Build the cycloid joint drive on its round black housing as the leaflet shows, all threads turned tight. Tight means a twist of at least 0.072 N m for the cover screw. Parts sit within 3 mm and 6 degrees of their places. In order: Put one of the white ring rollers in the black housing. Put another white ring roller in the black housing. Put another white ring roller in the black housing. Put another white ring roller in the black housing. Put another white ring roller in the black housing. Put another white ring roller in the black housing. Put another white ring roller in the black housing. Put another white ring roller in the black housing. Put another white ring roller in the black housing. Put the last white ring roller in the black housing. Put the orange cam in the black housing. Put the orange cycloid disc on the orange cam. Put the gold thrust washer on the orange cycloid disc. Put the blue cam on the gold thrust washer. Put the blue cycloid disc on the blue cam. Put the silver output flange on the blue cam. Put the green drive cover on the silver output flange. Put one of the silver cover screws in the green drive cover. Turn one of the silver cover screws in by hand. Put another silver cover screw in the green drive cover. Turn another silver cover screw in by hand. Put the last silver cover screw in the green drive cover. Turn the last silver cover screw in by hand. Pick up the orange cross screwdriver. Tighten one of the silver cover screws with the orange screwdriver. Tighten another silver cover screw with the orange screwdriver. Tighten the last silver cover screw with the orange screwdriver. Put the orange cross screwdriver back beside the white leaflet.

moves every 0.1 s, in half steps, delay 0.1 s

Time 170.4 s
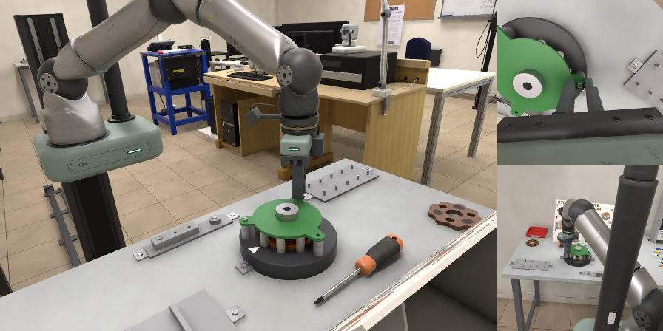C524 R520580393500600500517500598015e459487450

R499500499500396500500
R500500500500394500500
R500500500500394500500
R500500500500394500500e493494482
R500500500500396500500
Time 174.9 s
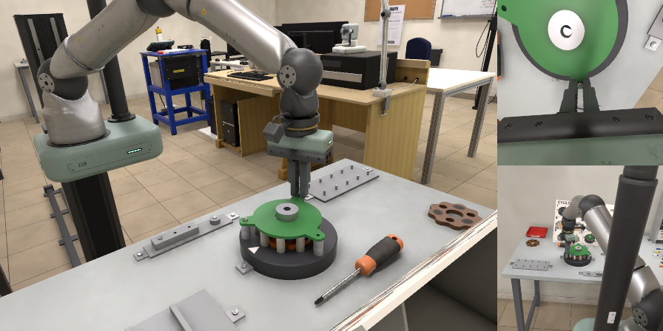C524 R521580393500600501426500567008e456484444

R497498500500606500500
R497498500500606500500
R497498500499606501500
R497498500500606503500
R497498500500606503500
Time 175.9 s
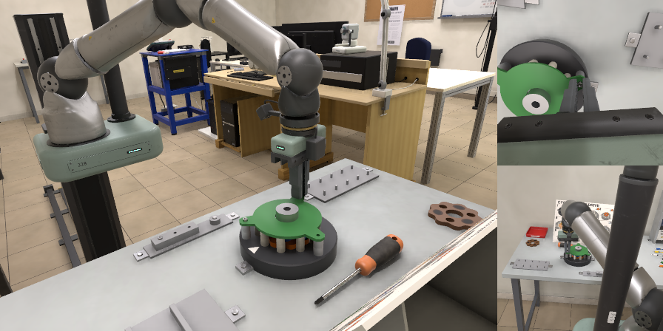C524 R521580393500600500567500574008e461489453

R497498500499500501507
hold
hold
hold
hold
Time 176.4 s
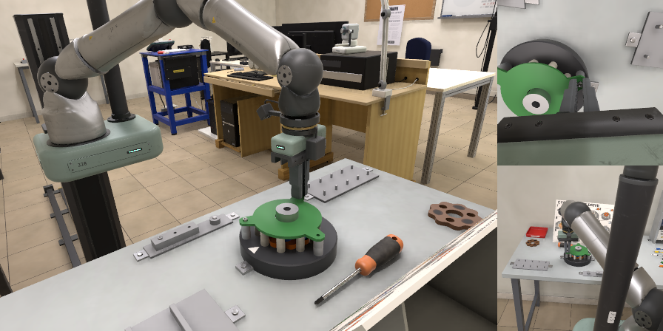C524 R521580393500600500567500574015e461489453

hold
R500502500500472500500
R500500500500428500500
R500500500500402500500
R501500501500396500500
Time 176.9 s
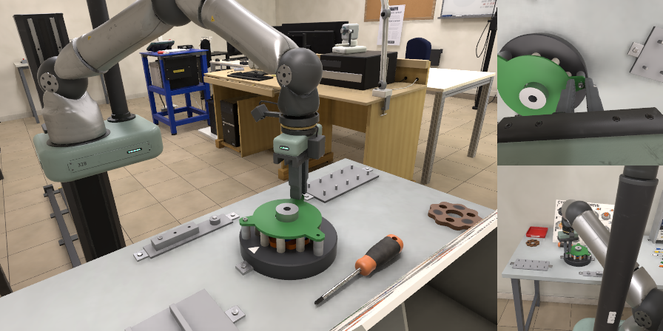C524 R520580393500600500537500593015e459487450

R500500500501394501500
R501500499501394501500
R500500500501394499500
R500500500501394499500
R500498500500394500500
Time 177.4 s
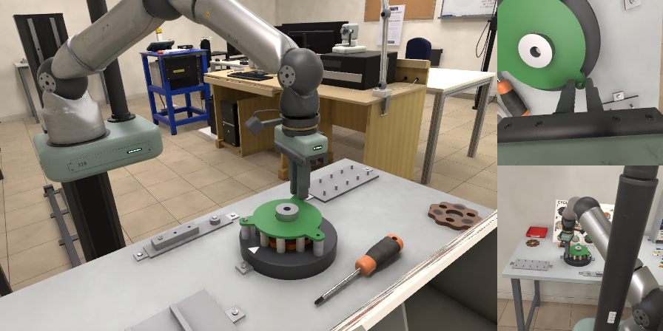C524 R520580393500600500449500586015e456485445

R500500500500394500500e491496483
R500500500500396500500
R500500500500394500500
R500500500500394500500
R500500500500394500500
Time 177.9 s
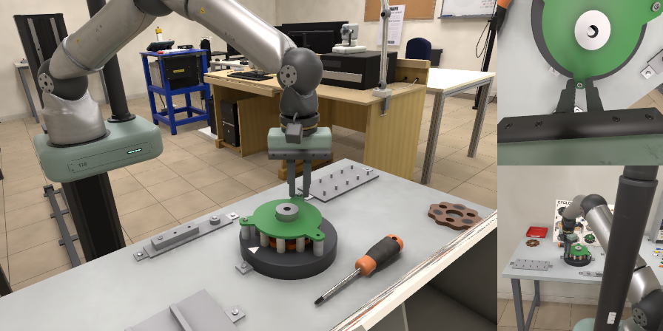C524 R520580392500600500400500503015e453483440

R500500500500396500500
R500500500500396500500
R500500500500394500500
R500500500500394500500
R500500500500394500500
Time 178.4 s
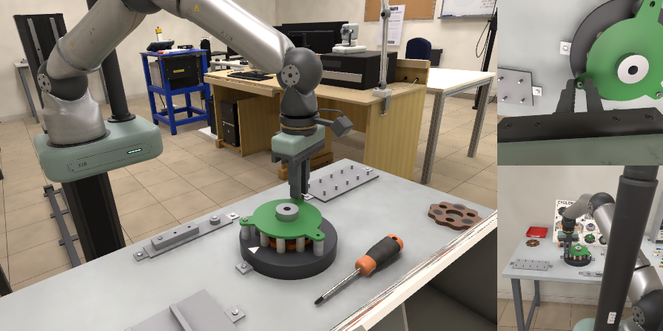C524 R520580393500600500444500417015e449482433

R500500500500394500500
R500500500500396500500
R500500500500396500500
R500502500500394500500
R500502500500394500500
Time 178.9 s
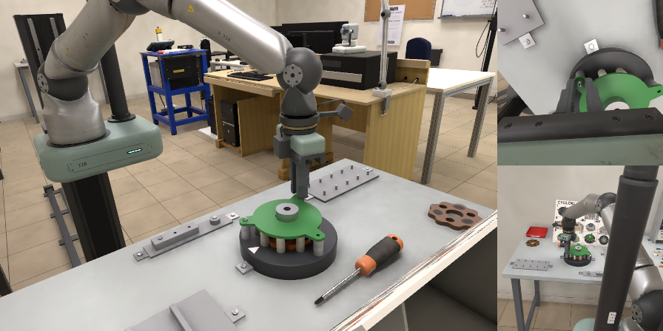C524 R521580393500600500540500408015e446483426

R500500500500424500500
R500498500500466500500
hold
R500500500500500500485
hold
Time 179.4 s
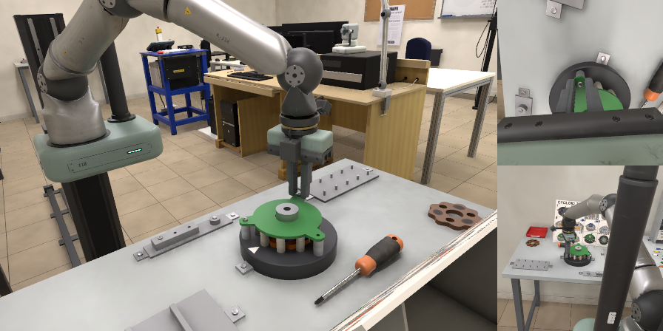C524 R520580393500600500583500444015e444484422

hold
hold
hold
R499500501500528500500
R499500501500572500500
R499500501500598500500
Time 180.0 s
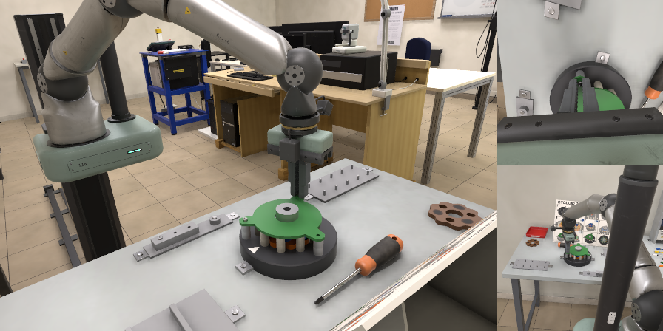C524 R521580393501600500572500431007e444483424

R500500500501606501500
R500500500501606501500
R500500500499606501500
R500500500499606501500
R500500500500604500500
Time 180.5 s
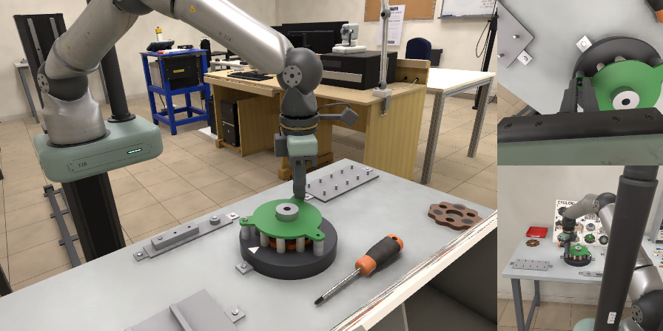C524 R521580393500600500491500400007e447482429

R500500500500604500500
R500500500500606500500
R500500500500606500500
R500500500500606500500
R499500499500606500500
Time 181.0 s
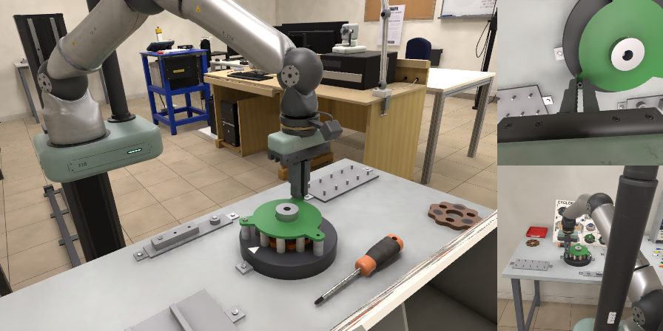C524 R521580393500600500407500464007e452483437

R499500499499606501500
R499500499499604501500
R499500499500606500500
R499500499500606500500
R499500499499606501500
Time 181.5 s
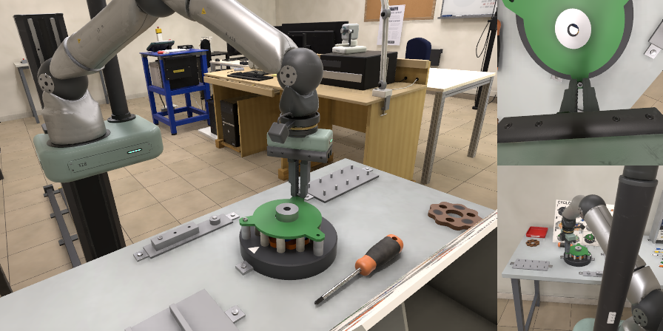C524 R521580393500600501420500560007e455484443

R499500499499606501500e518512531
R497500500500604500500
R497500500500606500500
R497500500499606501500
R497500500500604503500
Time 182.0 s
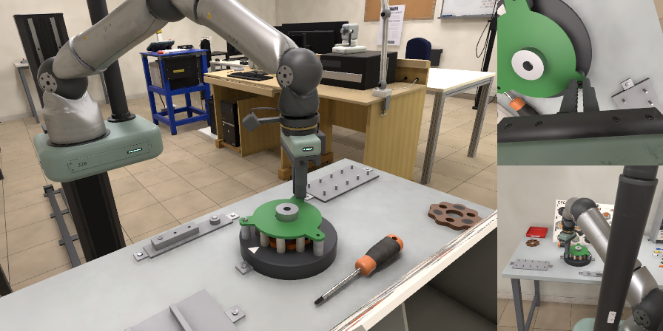C524 R521580393501600500498500600007e458487449

R497500500501604501500
R497500500500578500500
R497500500499536501500
hold
hold
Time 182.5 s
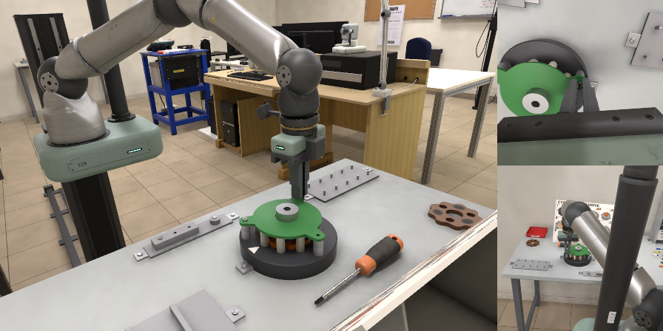C524 R521580393500600500567500574007e461489453

R499500501501498501510
R499500501501498501508
hold
hold
R500502500500490500500
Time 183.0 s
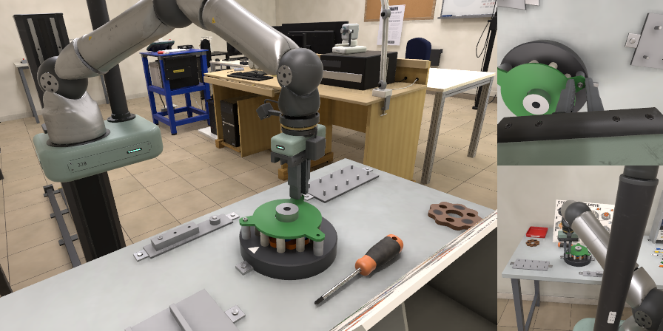C524 R520580393500600500567500574015e461490453

R499502499500450500500
R500500500500412500500
R500498500500398500500
R500500500500394500500
R500500500500394500500
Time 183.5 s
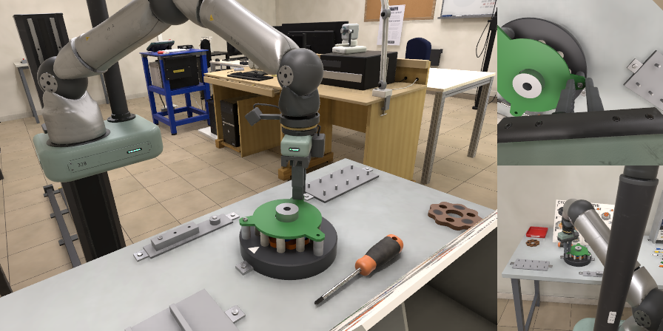C524 R520580393500600500518500598015e459488450

R500500500500396500500
R500500500501394499500
R500500500501394499500
R500500500500396500500
R500500500500394500500e491496483
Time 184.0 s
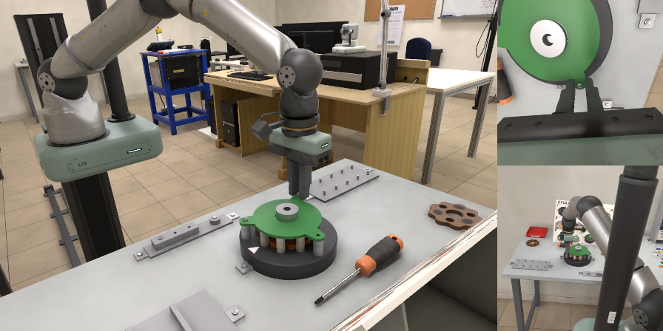C524 R520580393500600500426500567015e455484443

R500500500500394500500
R500500500500396500500
R500500500500394500500
R499500499500394500500
R500500500500394500500
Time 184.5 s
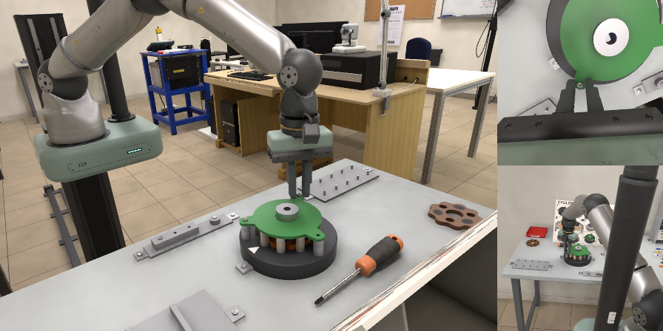C524 R520580393500600500407500464015e451482436

R500500500500394500500
R500500500500396500500
R500500500500396500500
R500500500500394500500
R500500500500394500500
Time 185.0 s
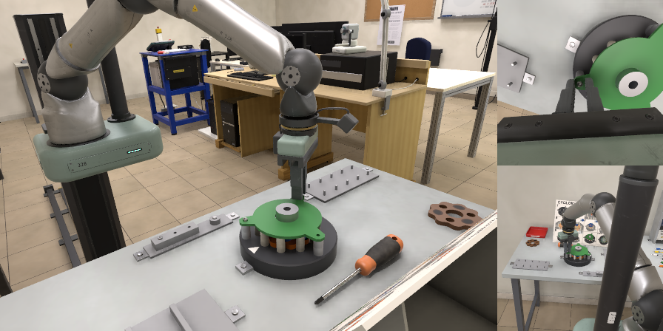C524 R520580393500600500471500404015e448482431

R500500500500394500500
R500500500500394500500
R500500500500396500500
R500500500500406500500
R500500500500444500500
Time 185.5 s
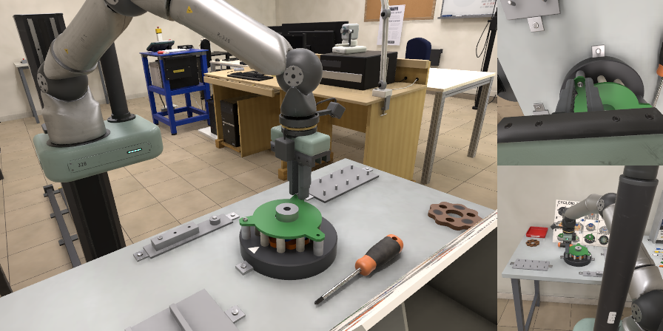C524 R520580393500600500566500425015e445483424

R500500500500480500500
hold
R500500500500502500485
hold
hold
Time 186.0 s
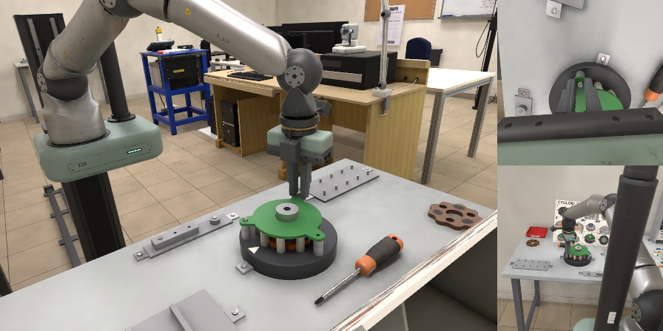C524 R521580393500600500582500443008e444484422

hold
R500500500500510500500
R499500501500548500500
R499500501500586500500
R499500501499604501500
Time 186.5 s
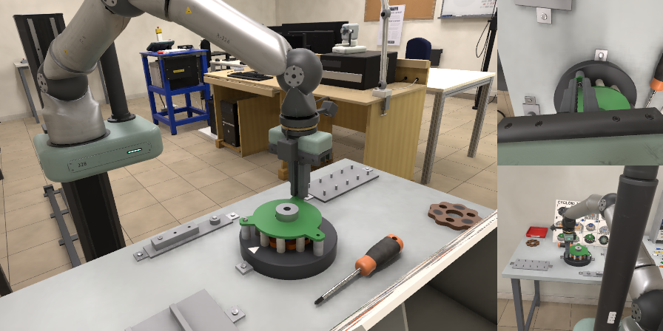C524 R521580393501600500558500419007e445483424

R500500500501606501500
R500500500501606501500
R500500500500606500500
R500500500499606501500
R500500500500606500500
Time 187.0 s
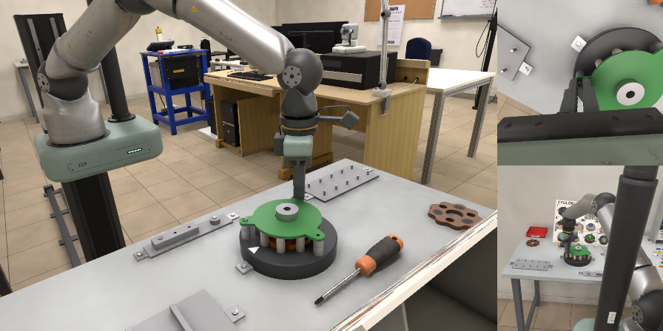C524 R521580393500600500471500404007e448482430

R500500500500606500500
R500500500500606500500
R500500500500606500500
R500500500500604500500
R499500499499604501500
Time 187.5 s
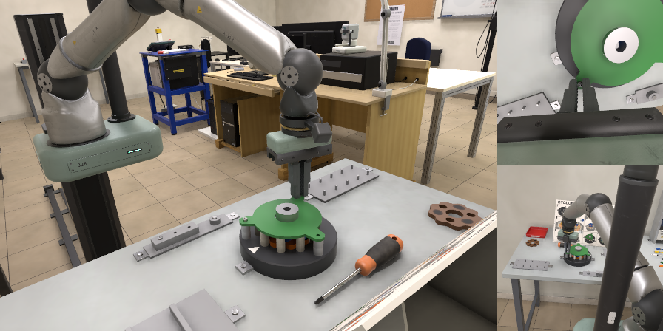C524 R521580393500600500404500473007e451483436

R499500499499606501500
R499500499500606500500
R499500499500606500500
R499500499500606500500
R499500499499606501500e516512529
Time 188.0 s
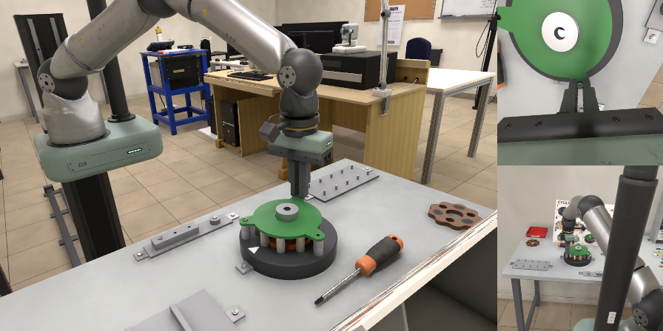C524 R521580393501600500433500574007e456485444

R497500500499606501500
R497500500499606501500
R497500500500604500500
R497500500500604500500
R497500500501606501500
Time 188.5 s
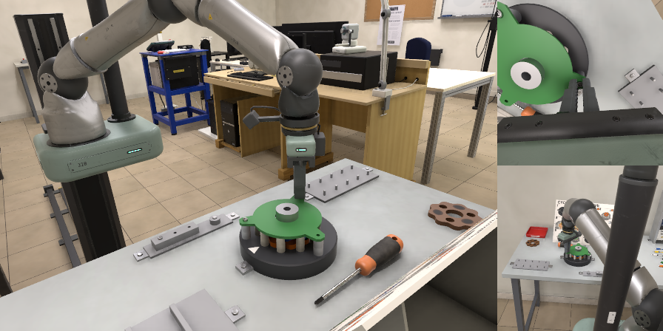C524 R521580393501600500527500596007e459488450

R497500500500596503500
R499500501499556501500
R499500501500518500500
hold
hold
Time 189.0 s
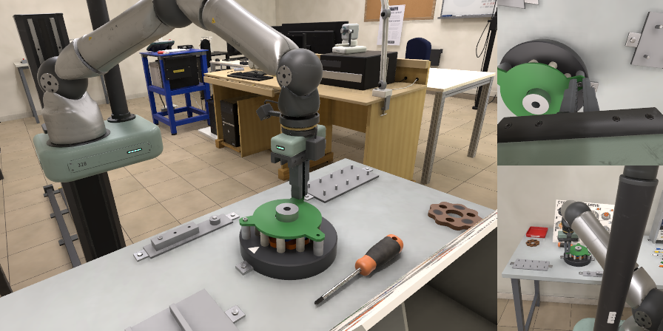C524 R521580393500600500567500574007e461489453

R499500501500498500510
R499500501501500501508
hold
hold
R500500500500488500500
R500500500499450499500
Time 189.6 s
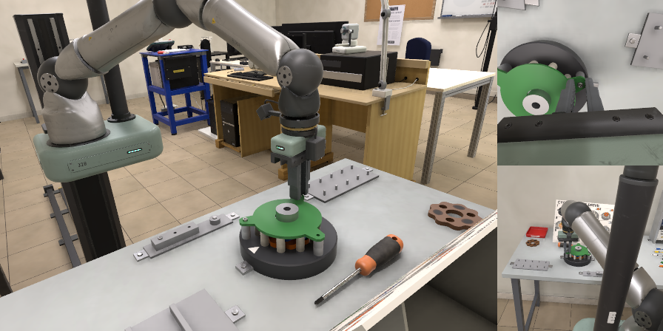C524 R520580393500600501567500574015e461490452

R501500499500412500500
R500498500500396500500
R499500499500396500500
R500500500500394500500
R500500500500394500500e491492483
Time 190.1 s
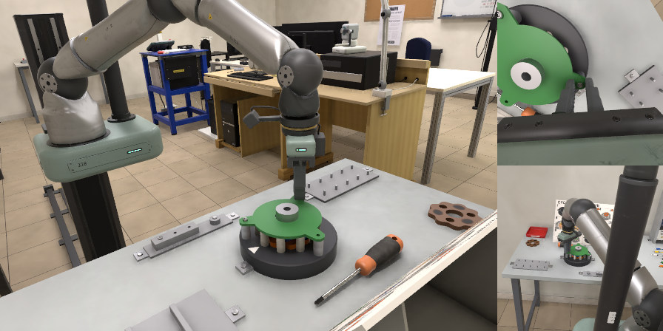C524 R520580393500600500498500600015e458487448

R500500500500394500500
R500500500500394500500
R500500500500394500500
R500500500500394500500
R500500500500396500500
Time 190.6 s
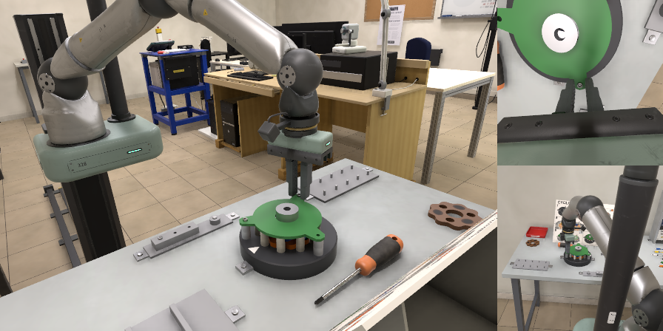C524 R520580393500600500414500551015e455484443

R500500500501396501500
R500500500501394501500
R500500500500394500500
R500498500500394500500
R500500500500394500500
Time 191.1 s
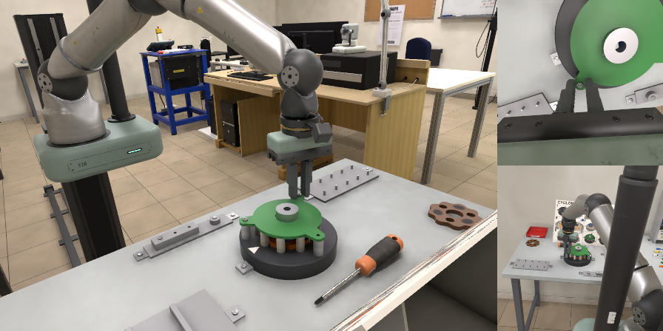C524 R520580393500600500416500446015e451482435

R500500500500396500500
R500500500500394500500
R500500500501394501500
R500502500501394501500
R500500500500396500500
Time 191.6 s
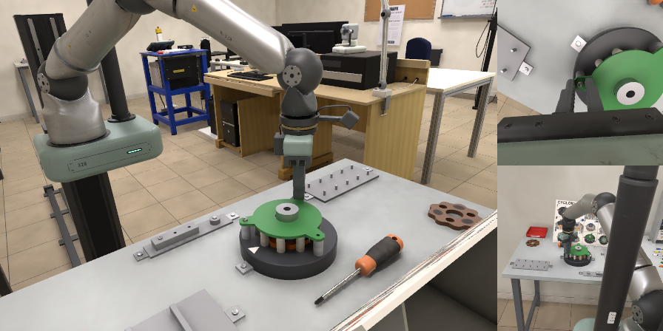C524 R520580393500600500501500400015e447483428

R500500500500396500500
R500500500500394500500
R500500500500404500500
R500500500500444500500
R500500500
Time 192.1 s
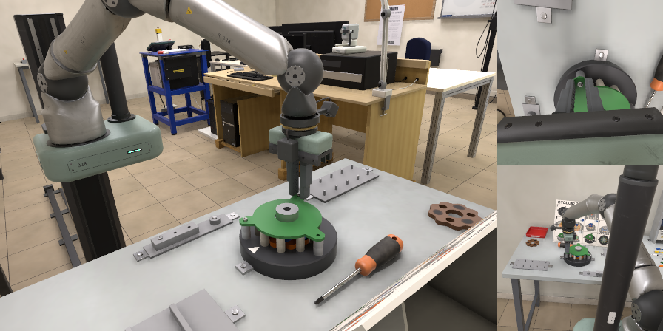C524 R520580393500600500578500437015e444484423

R500500500500498500500
R500500500500500500485
R500500500
hold
hold
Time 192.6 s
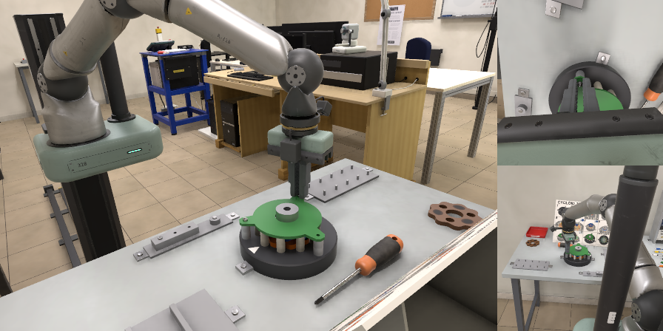C524 R521580392500600500583500444008e444484422

R499500501500510500500
R499500501500550500500
R499500501500588500500
R500500500500604500500
R500500500500606500500
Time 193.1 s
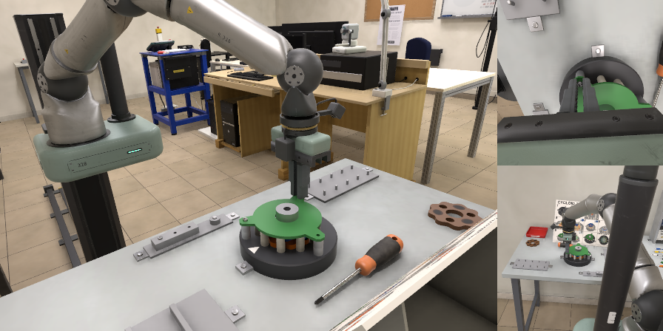C524 R520580393500600500549500413008e445483424

R500500500500606500500
R500500500500606500500
R500500500500604500500
R500500500500604500500
R500500500500606500500e518500531
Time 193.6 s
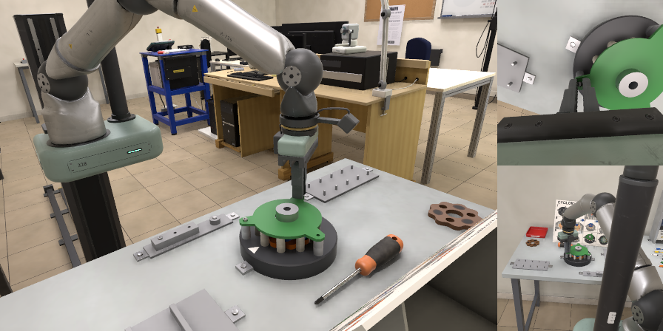C524 R521580393500600500444500417008e449482432

R500500500500606500500
R500500500500606500500
R499500499499606501500
R499500499499606501500
R499500499500604500500
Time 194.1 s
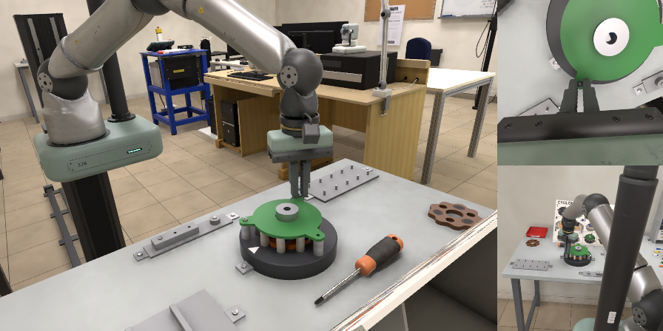C524 R521580393500600500400500503008e453483440

R499500499500606500500
R499500499500606500500
R499500499499606501500
R499500499499606501500
R497500500500606500500
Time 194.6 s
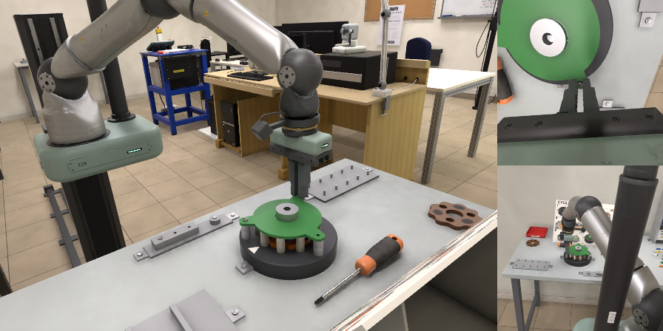C524 R521580393500600500450500586008e457485446

R497500500500604500500
R497500500500604503500
R497500500500606503500
R497500500499606501500
R497500500499594501500
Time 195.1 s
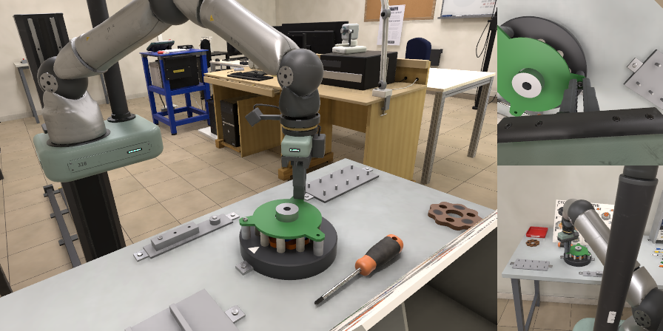C524 R521580393500600500537500593008e459488450

R497500500500556500500
R497500500500518500500
hold
hold
R499500501500500503512
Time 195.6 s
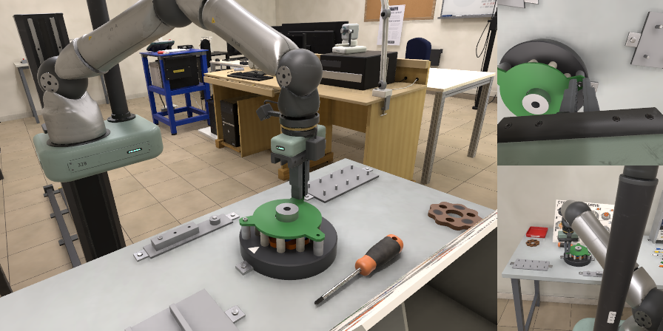C524 R521580392501600500567500574008e461489453

hold
R499500501500498500500
hold
R500492500
R499470499
